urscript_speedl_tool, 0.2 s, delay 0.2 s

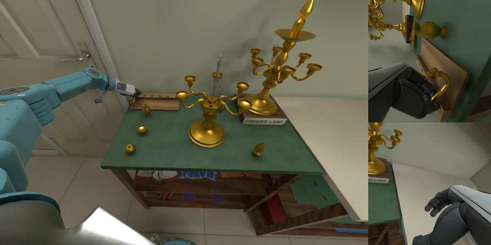R 452 195 100, -9 99 10, 76 0 65, 52, tips 15 13 124, 24 80 125, 6 80 125. L -277 443 637, 3 77 64, -100 0 5, 3, tips 15 -38 124, 24 -54 126, 6 -57 125. Base. Camera 489, 0 72 69, 100 0 0

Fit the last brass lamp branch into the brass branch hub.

speedl(in_tool([0.000, 0.000, 0.000, 0.00, 0.00, 0.00]), a=5) # right
rq_move(116) # right
set_thumb([0.000, 0.000, 0.000]) # right
set_index([0.000, 0.000, 0.000]) # right
set_middle([0.000, 0.000, 0.000]) # right
speedl(in_tool([-0.051, -0.036, -0.098, 0.05, 0.06, -0.01]), a=5) # left
rq_move(255) # left
set_thumb([0.000, 0.000, 0.000]) # left
set_index([0.000, 0.000, 0.000]) # left
set_middle([0.000, 0.000, 0.000]) # left
set_base([0.000, 0.000, 0.00])
